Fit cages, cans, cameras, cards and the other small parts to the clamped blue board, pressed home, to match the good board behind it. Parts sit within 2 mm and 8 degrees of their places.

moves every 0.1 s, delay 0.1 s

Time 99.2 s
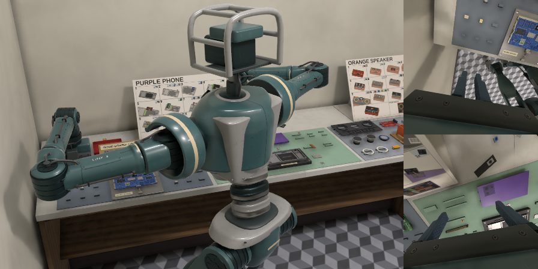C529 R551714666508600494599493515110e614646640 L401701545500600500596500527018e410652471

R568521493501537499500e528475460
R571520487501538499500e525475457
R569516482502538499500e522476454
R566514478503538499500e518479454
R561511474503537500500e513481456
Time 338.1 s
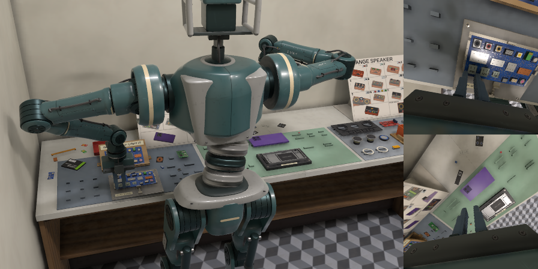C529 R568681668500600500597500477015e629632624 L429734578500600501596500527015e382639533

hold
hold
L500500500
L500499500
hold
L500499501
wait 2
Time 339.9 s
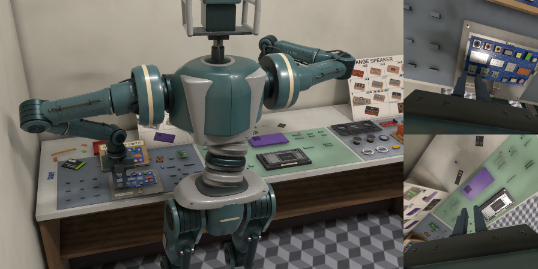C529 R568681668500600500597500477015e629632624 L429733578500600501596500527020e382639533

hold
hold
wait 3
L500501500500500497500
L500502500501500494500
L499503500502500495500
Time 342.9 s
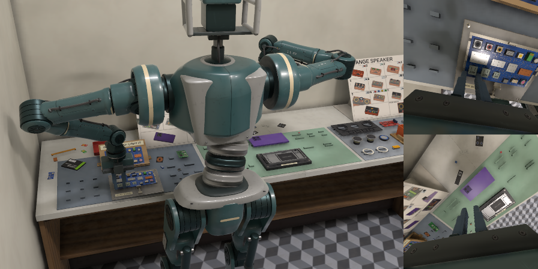C529 R568681668500600500597500477015e629632624 L428734578501600501596499527020e382639533

hold
hold
hold
hold
L500499500
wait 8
L500500500500500500503
hold
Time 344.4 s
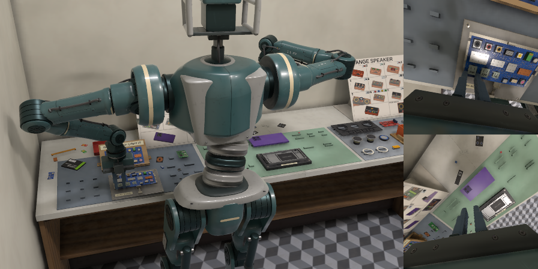C529 R568681668500600500597500477015e629632624 L428734578501600500596499527017e382639533

hold
hold
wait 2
L500499500
hold
L500499500
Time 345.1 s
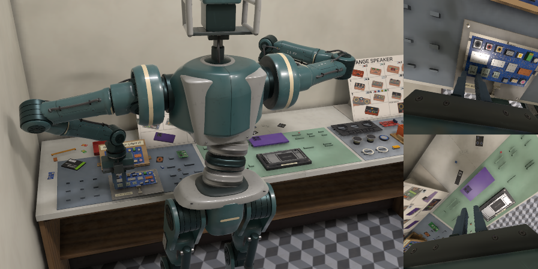C529 R568681668500600500597500477015e629632624 L428734578501600500596499527020e382639533

hold
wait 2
L499497500
L499495500
L500495500500503500500
L501497500500506500497
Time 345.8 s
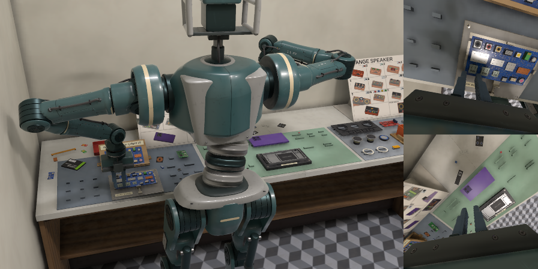C529 R568681668500600500597500477015e629632624 L428732578501600500596499526020e382638532

L501497501500509500500
L502496501500511500500
L503496502500514500500
L504496502500516500500
L505497503500518500500
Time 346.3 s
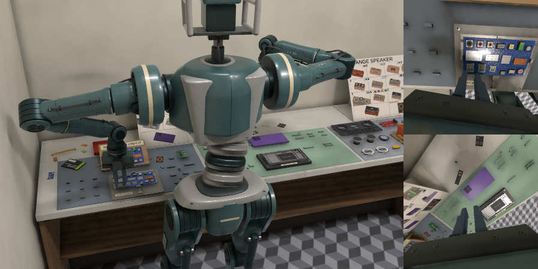C529 R568681668500600500597500477015e629632624 L429730578501600500600499506017e381638532

L505498503500518500500
L505498503500518500500
L506498503500519500500
L506499504500519500500e499502508
L506499504500519500500
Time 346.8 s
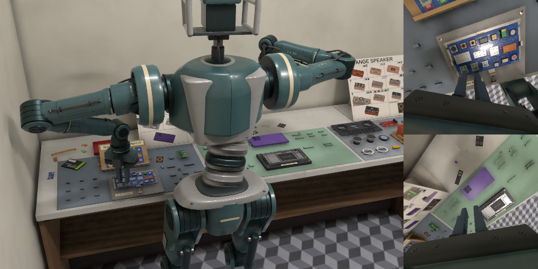C529 R568681668500600500597500477015e629632624 L432729580501600500596499472017e381640534

L505500504500518500500
L506500503500518500500
L506500503500519500500
L506500504500519500500
L506500504500518500500
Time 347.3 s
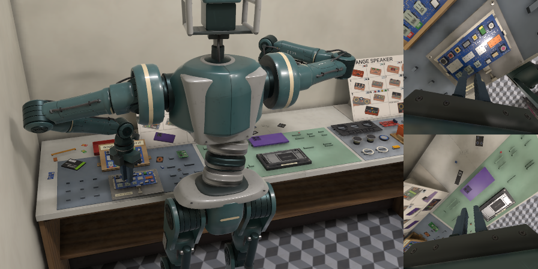C529 R568681668500600500597500477015e629632624 L435729582501600500581500441017e381642538

L506500503500518500500
L506501503500519500500
L506501504500519500500
L506501504500518500500
L505501503500518500500
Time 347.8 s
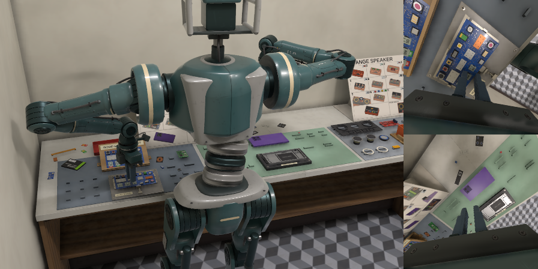C529 R568681668500600500597500477015e629632624 L438729584500600500556500417017e382645542

L504502503500517500500
L504503503500515500500
L503503502500512500500
L502503501500510500500
L501503500500506500500
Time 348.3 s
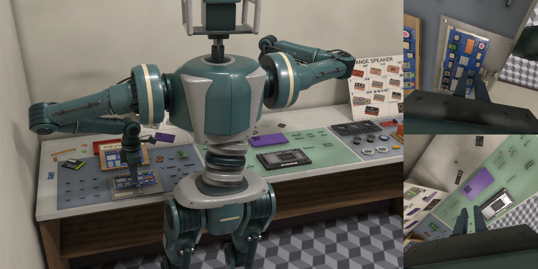C529 R568681668500600500597500477015e629632624 L440730585500600500531500405017e382647545

L501503500500503500500
L500502500
L500501500
hold
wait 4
L500503500
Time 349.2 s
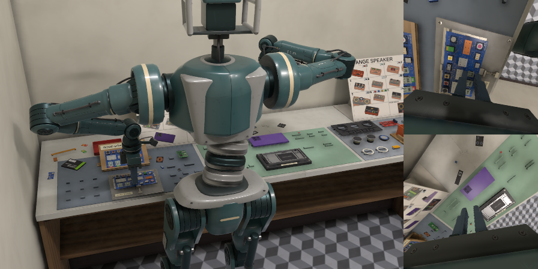C529 R568681668500600500597500477015e629632624 L441731585500600500527500404017e382648546

L500505500
L500505500
L500503500
L500503500
L500503500
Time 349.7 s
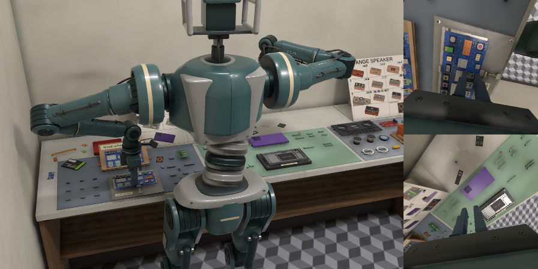C529 R568681668500600500597500477015e629632624 L441733585500600500527500404017e383649546

hold
hold
L500500500500500500495
hold
hold
hold
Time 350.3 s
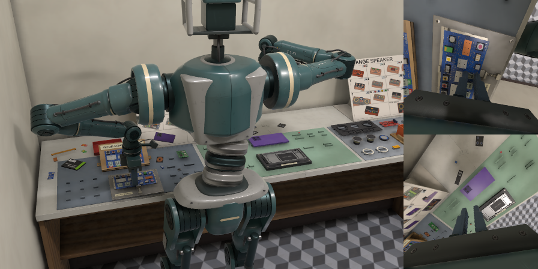C529 R568681668500600500597500477015e629632624 L441734585500600500527500404015e383649547

L500501500500500500497
hold
hold
hold
L500500500
L500499500
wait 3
L500500500
hold
